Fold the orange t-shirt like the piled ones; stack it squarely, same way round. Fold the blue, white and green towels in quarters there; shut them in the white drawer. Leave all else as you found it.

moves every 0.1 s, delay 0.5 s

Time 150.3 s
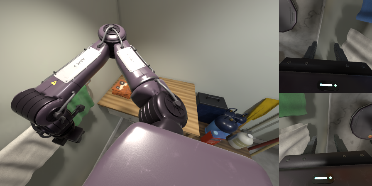C545 R424612287468594510592533477049e478520340 L414613239467593514409465521049e413517167 E430545

hold
R501500499
hold
hold
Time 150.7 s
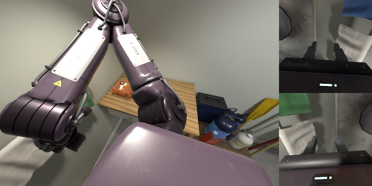C545 R429603283460591514585542470049e479511336 L413603238460591514415458531049e417510166 E430545

L502499499
hold
hold
hold
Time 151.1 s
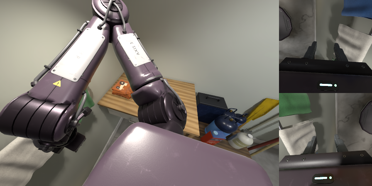C545 R429604282460591514585542469049e480511335 L413604237461591514415458531049e418509165 E430545

hold
R501497499 L502497500
R501491499e500493500 L502491500e500493500
R501484500e499485500 L501484499e499485500
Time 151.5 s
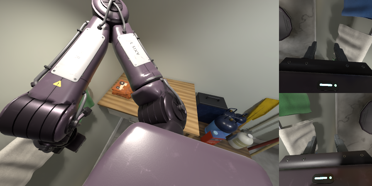C545 R429604282460591514585542469049e479511335 L413603237460591514415458531049e418509166 E430545

R502478500e500480501 L501478499e499480500
R502473499e502478501 L501474499e501478498
R501475499e501479500 L501475500e501479498
R501478499e499481500 L502478500e500481500
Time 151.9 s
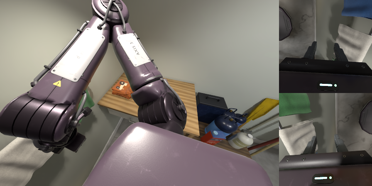C545 R429603282460591514585542469049e480511335 L413603238461591514415458531049e418509165 E430545

R501480499e499482500 L501480499e499482501
R501480500e499481500 L501480499e499481500
R501482500e498481500 L501481500e498481501
R501486499e495483499 L501486500e497483504
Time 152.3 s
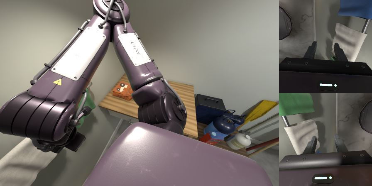C545 R429602282460591514585542469049e481510335 L413602237461591514415458531049e418509165 E430545

hold
hold
hold
hold
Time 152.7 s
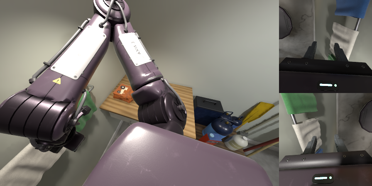C545 R429602282460591514585542469049e481510335 L413602237461591514415458531049e419509165 E430545

L502498499
hold
B504507500
B510519501
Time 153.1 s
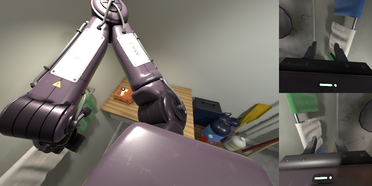C545 R429604282460591514585542469049e479511335 L413604237461591514415458531049e418509166 E430545

B517532501
B523541501
B527548502
B527551502
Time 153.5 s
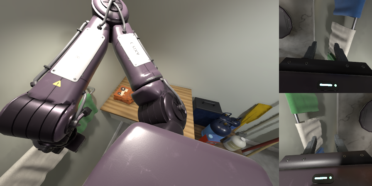C545 R429603282460591514585542469049e480511335 L413603237461591514415458531049e418509165 E430545

B526549502
L506498503500500501500 B524543502
B519535501
L506498505 B512523500
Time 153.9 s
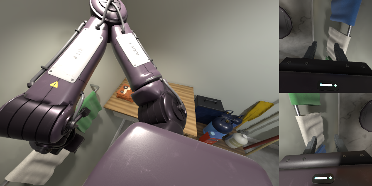C545 R428603281460591514585542469049e476510332 L412603236460591514415458531049e415510162 E430545

B506511500
B503507501
R504499503 B504515501
B507529501
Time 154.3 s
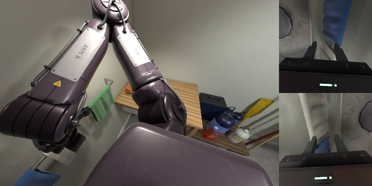C545 R430604283461591515585542469049e482511337 L414604238461591515415458531049e420509167 E430545

B510541501
B513548502
L495501490 B514550502
B513548502
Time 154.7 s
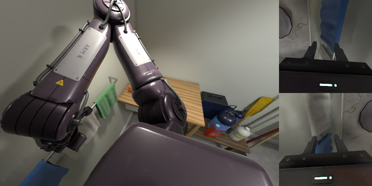C545 R430603283460591514585542469049e479511334 L414603238460591514415458531049e417509164 E430545

B510540501
B507528501
B504515500
hold
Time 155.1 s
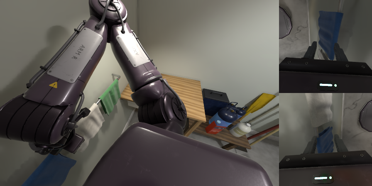C545 R428603281460591514585542469049e477510332 L412603236460591514415458531049e416510162 E430545

hold
hold
hold
hold
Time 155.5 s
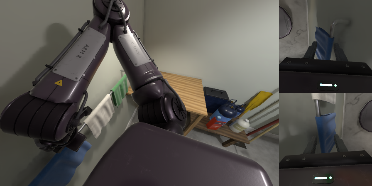C545 R430603284460591515585542469049e482511338 L414604239460591515415458531049e419509169 E430545

hold
hold
hold
hold
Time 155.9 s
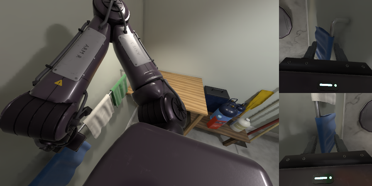C545 R429603282460591514585542469049e479511334 L413603237460591514415458531049e417509165 E430545

hold
E506500
E525500
E554500
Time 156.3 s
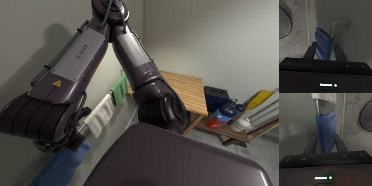C545 R429603282460591514585542469049e480511335 L413603238460591514415458531049e418509166 E430545

E587500
E616500
E636500
E646500
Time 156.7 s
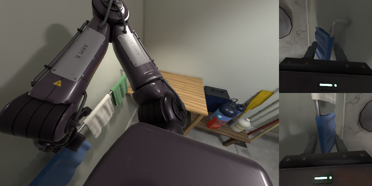C545 R430603283460591515585542468049e481511335 L413603239460591515415458532049e417509167 E431545

E644500
E631500
E608500
E575500
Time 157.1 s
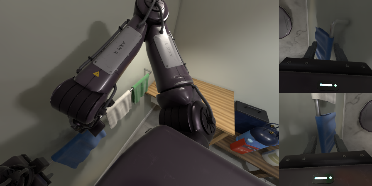C545 R450603302467591526571542443049e515511336 L420603265467591526429458557049e402509196 E449545

hold
hold
hold
hold
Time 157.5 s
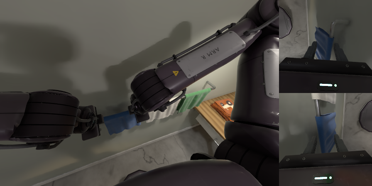C545 R502603318489591541524542413049e574511307 L456603305489591541476458587049e400509260 E485545

hold
hold
hold
R502500504498500500500 L503500504498500500500
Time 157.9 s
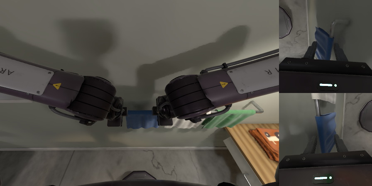C545 R524603315499591542501542409049e591510286 L476603314500591542499458591049e411509284 E500545

R505500510495500500500 L506500510495500500500
R508501515493500500500 L509501515493500500500
R510502517492500500500 L510502517493500500500
R510504518492500500500 L511504518492500500500
R509506517492500500500 L511505517491500500500
R508509514492500500500 L509509515492500500500
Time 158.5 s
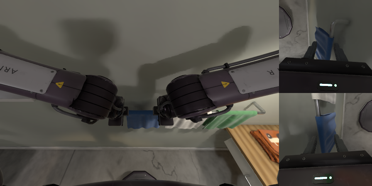C545 R525603316500592540500540408049e593512285 L478603316500592540500460592049e412510286 E500545

R506512511492500500500 L507512512493500500500
R504513507493500500500 L504514507493500500500
R501512502495500500500 L502513502495500500500
R499507499e495501504 L500507499e504503503
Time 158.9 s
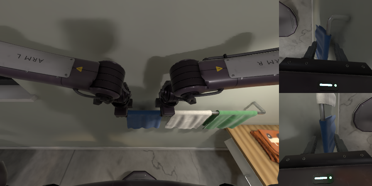C545 R528605323500595530500530405049e596515285 L482605323500595530500470595049e414512289 E500545

R499502498 L499501498499500499500e502499500
Le501500500
hold
hold
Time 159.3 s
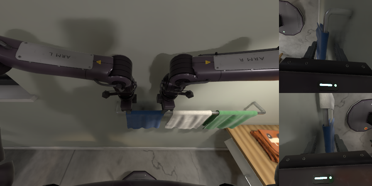C545 R532610329500598518501518402049e596519287 L485610328499598518500482598049e419516294 E500545

hold
R500500500 L500501500
R500500500 L499501501
hold
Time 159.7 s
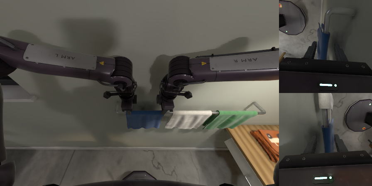C545 R532612329500599516500516401049e595519288 L485612328500599515500485599049e420516294 E500545

R499499499
hold
hold
R500504499 L500504499
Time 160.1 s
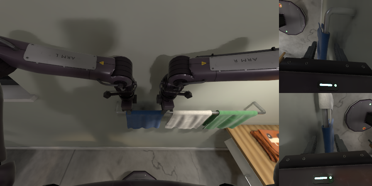C545 R532612329500599516501516401049e595519288 L485612329500599515500485599049e420517294 E500545

R500509500500500500497 L500509500501500500497
R499513500 L499512501
R499514500 L499514501
R500515500 L499515500
R500514499 L499514500
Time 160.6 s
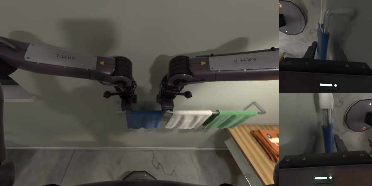C545 R532612329500599516500516401049e595519288 L485612329500599515500485599049e420517295 E500545

R499513499 L499512500
R499510499 L499510500
R500505499
R500501498500500500497 L500501499500499500497
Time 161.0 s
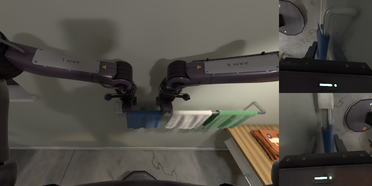C545 R532617330500599516500516401046e594522290 L485617330500599516500484599046e420519296 E500545

hold
hold
hold
hold
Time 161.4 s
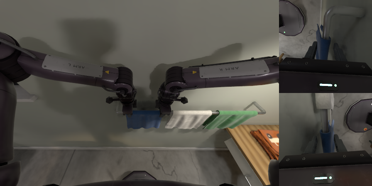C545 R531623330500599516500516401046e594525292 L485623330500599516500484599046e421523298 E500545

hold
hold
hold
R499499498 L499499498
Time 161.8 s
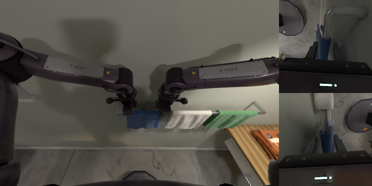C545 R532624330500599516500516401043e594525292 L485624331500599516499484599043e421523298 E500545

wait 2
L500499498
hold
R500499499500500500497 L500499499500501500497
R500499499500500500496 L499500499500501500496
hold
L499499498500499500497
R499499498500500500497
L500499499500500500497
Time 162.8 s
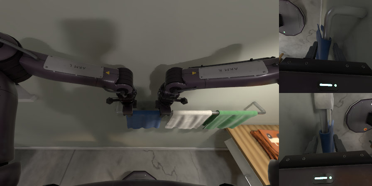C545 R531624330500599516501516401043e594525292 L485624330500599516499484599043e421523298 E500545

R500500498500500499497
R500500499 L500500498501500500497
R499499499500500500497
L499499499500500500497
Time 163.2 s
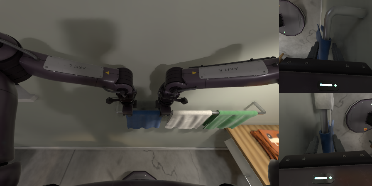C545 R532624330500599516500516401036e594525292 L485624330500599516499484599036e421523298 E500545

R500499499500500500497
L500499499500500500497
R500500499500500500497
L500499499500500500497
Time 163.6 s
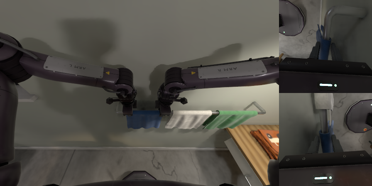C545 R531624330500599515501515401030e593525293 L485624330500599516499484599030e421523298 E500545

R500499499500500500497
hold
hold
hold
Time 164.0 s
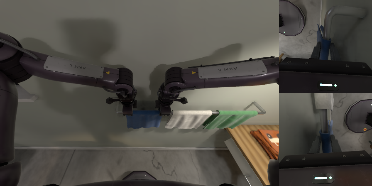C545 R531624330500599515501515401025e593525293 L485624330500599516499484599025e421523298 E500545

hold
R500498498 L500498499
R500497498 L500497499
R500496498 L500496498
R500496498 L500495498
R499496498 L500495498
R499496498500500500497 L499496498
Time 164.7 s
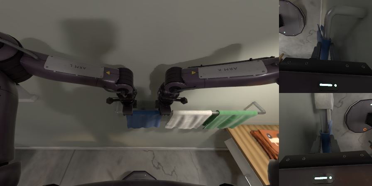C545 R532624330500599515501515401024e594525292 L485624330499599516499484599023e422523298 E500545

R499497498 L499497498500500500497
R500497498 L499497498
R500497498 L499497498
R499496498500500500497 L499497498
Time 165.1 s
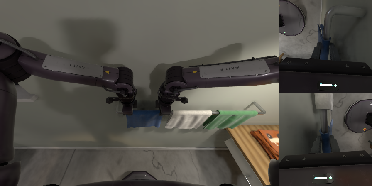C545 R532622330500599515501515401023e594524292 L485622330500599516499484599023e421522298 E500545

R499496498 L500497498
R499497498500500500497 L500496498500500500497
R500497498e498496500 L499496498
R500496498501500500497 L499497499500500500497
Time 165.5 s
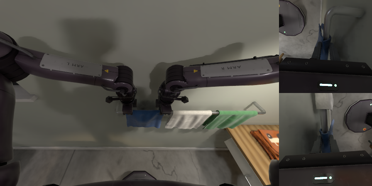C545 R532621329500599515501515401020e594524291 L485621330500599516499484599022e421522297 E500545

R499496498 L499497499
R499497498500500500497 L500496498500500500497
L500497498
R500498499 L500499498500500500497
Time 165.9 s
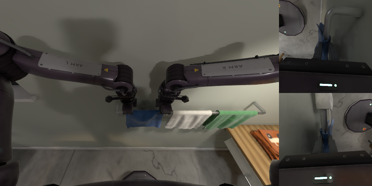C545 R532620329500599515501515401015e594523291 L485620329500599516499484599017e421521297 E500545

hold
hold
hold
hold
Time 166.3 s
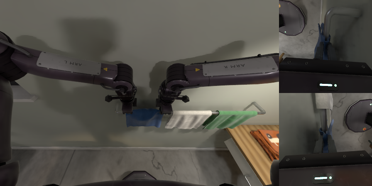C545 R531619329500599515501515401011e594522291 L485619330500599516499484599011e420521297 E500545

hold
hold
hold
hold
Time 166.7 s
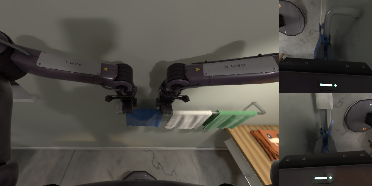C545 R532619329500599515501515401011e594522291 L485619329499599516499484599007e421521297 E500545

hold
hold
hold
hold
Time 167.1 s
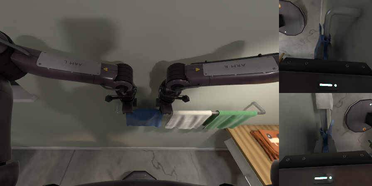C545 R532619329500599515501515401011e594522291 L485619329499599515499485599007e421521297 E500545

hold
hold
hold
hold
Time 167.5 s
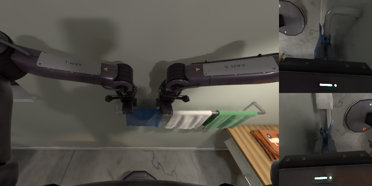C545 R532619329500599515501515401011e594522291 L485619329499599515499485599007e421521297 E500545

hold
hold
hold
hold
hold
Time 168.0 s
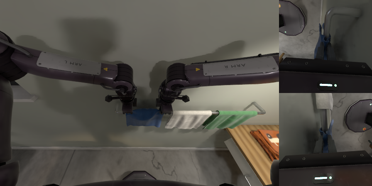C545 R532619329500599515501515401011e594522291 L485619329499599515499484599007e421521297 E500545

R499500499500500500494
R499499499500500500494 L499498499
R500493498500500500494 L499494499
R500488498500500500495 L500489498e501493496
R499485498 L500485497
R500482497 L500482497
R500481497 L500481497
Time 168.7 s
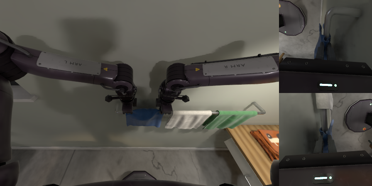C545 R531619329500599515501515401010e594522291 L485619329499599515499485599007e420521297 E500545

R499480498500500500490 L500481497
R499479497 L500479497
R499478496e498489494 L499478496
R499478495e498487493 L499477495
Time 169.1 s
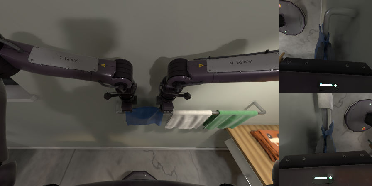C545 R531613329500599515501515401005e595520289 L485613329500599516499484599007e420518295 E500545

R498476494e496484491 L500476494e502483488
R498474492e495482488 L499475492e502479484
R498474489e495480485 L498474489e499483485
R497475487e495480484 L497475487e496488487
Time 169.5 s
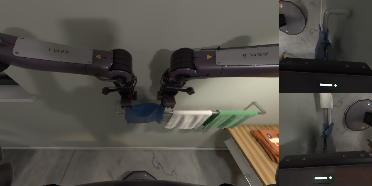C545 R531605328500599515501515401005e596517286 L485605328500599516499484599007e419514293 E500545

R497478486e497486487 L496478486e496487486
R497485486 L496484485e498486485
R497490485 L497490484e497491488
R496493483 L496494483e494496492
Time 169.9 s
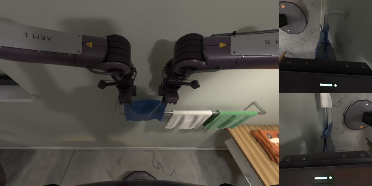C545 R531594326500599515501515401005e595510281 L485594326500599516499484599007e419507287 E500545

R495495482 L495495481
R494495481 L495496480
R494496479 L495497479
R495497479 L495498479
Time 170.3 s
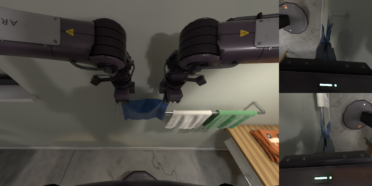C545 R530586320500599515501515401005e595504275 L484586320500599516499484599007e417501280 E500545

R495498480 L495498480
R495499482 L495498482
R496499485 L496499485
R498500491 L498500491
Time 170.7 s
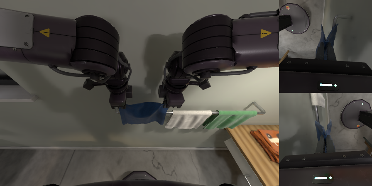C545 R528584313500599515501515401005e596502273 L482584312500599516499484599007e413499276 E500545

hold
L500499499
hold
hold
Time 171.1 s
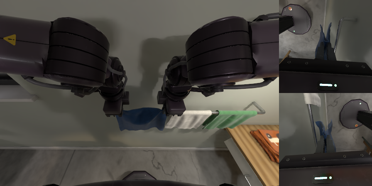C545 R526583304500599515501515401005e596502272 L480583304500599516499484599007e409500274 E500545

hold
R500499497
L500500497
R500499498
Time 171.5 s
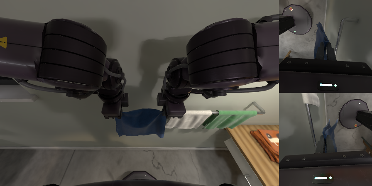C545 R525583304500599515501515401005e596502272 L479583303499599515499485599007e408500273 E500545

hold
L500499499
hold
hold
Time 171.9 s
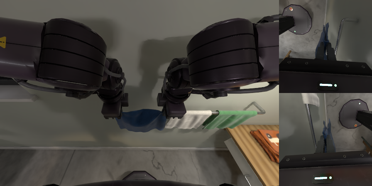C545 R526583303500599515501515401005e597502271 L479583303499599516499484599007e408500273 E500545

hold
hold
hold
hold
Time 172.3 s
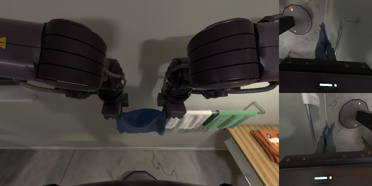C545 R526583303500599515501515401005e597502271 L479583303500599515499485599007e408500273 E500545

hold
hold
hold
hold
